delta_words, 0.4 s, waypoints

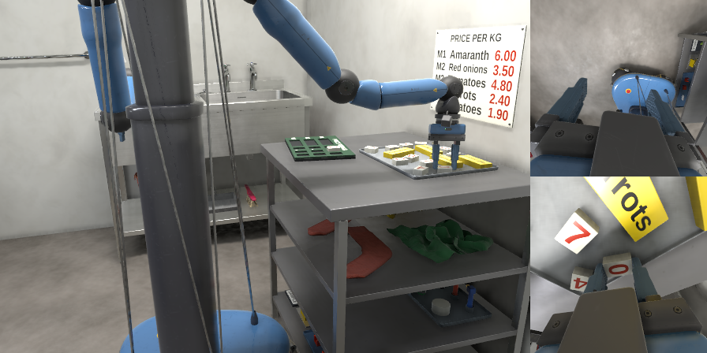R 523 369 1238, -4 98 -17, 97 0 -23, 41. L -507 334 1621, 0 100 0, 100 0 -5, 94. Base. Camera 1216, -1 30 95, 100 3 0

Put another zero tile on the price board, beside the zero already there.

R left 1 up 24 away 1 cw 1 close 9 L right 0 B500500500
